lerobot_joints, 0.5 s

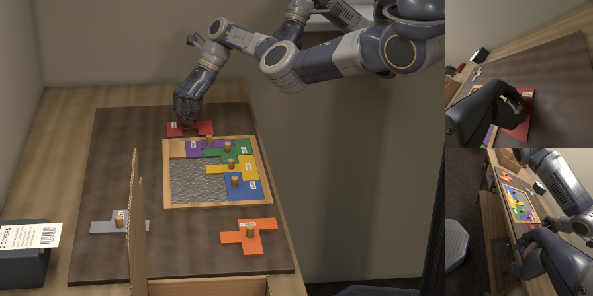R joints 90 35 -69 122 73 -103 -42, 333 -240 934, 0 0 -100, 49 87 0, 28, tips 15 26 124, 24 68 126, 6 68 126, -10 40 66, -21 39 60. L joints -34 70 -54 24 14 -94 104, 574 -103 857, 0 0 -100, -64 -77 0, 11, tips 15 -31 124, 23 -58 126, 6 -57 125, -10 -40 66, -22 -39 60. Torso joints 576. Base. Camera 270 1472 1650, 12 -87 -48, -99 -13 0
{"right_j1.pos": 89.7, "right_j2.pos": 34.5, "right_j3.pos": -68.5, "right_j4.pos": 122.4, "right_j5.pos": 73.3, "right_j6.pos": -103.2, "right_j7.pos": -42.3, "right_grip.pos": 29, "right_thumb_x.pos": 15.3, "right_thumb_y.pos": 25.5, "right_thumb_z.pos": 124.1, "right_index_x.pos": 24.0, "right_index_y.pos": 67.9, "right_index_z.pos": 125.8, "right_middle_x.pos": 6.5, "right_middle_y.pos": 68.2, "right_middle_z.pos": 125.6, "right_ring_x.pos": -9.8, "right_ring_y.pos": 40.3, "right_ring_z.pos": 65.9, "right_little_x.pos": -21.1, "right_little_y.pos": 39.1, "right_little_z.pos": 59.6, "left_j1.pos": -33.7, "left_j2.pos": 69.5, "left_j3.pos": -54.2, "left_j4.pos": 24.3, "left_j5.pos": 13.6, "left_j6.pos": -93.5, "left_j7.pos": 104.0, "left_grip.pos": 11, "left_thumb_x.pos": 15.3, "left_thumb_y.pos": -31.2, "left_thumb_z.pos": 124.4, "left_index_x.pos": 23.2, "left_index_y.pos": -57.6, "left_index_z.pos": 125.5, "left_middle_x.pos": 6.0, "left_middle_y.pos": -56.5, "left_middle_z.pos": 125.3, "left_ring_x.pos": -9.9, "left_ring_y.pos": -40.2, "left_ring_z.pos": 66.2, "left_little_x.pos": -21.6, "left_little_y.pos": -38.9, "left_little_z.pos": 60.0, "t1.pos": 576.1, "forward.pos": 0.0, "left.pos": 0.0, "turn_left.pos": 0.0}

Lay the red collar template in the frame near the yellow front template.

{"right_j1.pos": 89.5, "right_j2.pos": 34.6, "right_j3.pos": -68.4, "right_j4.pos": 122.5, "right_j5.pos": 73.3, "right_j6.pos": -103.3, "right_j7.pos": -42.1, "right_grip.pos": 29, "right_thumb_x.pos": 15.5, "right_thumb_y.pos": 25.5, "right_thumb_z.pos": 124.2, "right_index_x.pos": 24.0, "right_index_y.pos": 68.0, "right_index_z.pos": 125.8, "right_middle_x.pos": 6.4, "right_middle_y.pos": 68.2, "right_middle_z.pos": 125.6, "right_ring_x.pos": -9.8, "right_ring_y.pos": 40.4, "right_ring_z.pos": 65.9, "right_little_x.pos": -20.9, "right_little_y.pos": 39.0, "right_little_z.pos": 59.6, "left_j1.pos": -18.3, "left_j2.pos": 65.2, "left_j3.pos": -58.3, "left_j4.pos": 54.0, "left_j5.pos": 13.6, "left_j6.pos": -100.7, "left_j7.pos": 91.3, "left_grip.pos": 0, "left_thumb_x.pos": 16.5, "left_thumb_y.pos": -40.4, "left_thumb_z.pos": 121.9, "left_index_x.pos": 23.2, "left_index_y.pos": -52.1, "left_index_z.pos": 124.0, "left_middle_x.pos": 6.0, "left_middle_y.pos": -54.8, "left_middle_z.pos": 124.0, "left_ring_x.pos": -9.9, "left_ring_y.pos": -40.2, "left_ring_z.pos": 60.9, "left_little_x.pos": -21.0, "left_little_y.pos": -39.0, "left_little_z.pos": 54.7, "t1.pos": 575.6, "forward.pos": 0.0, "left.pos": 0.0, "turn_left.pos": 0.0}
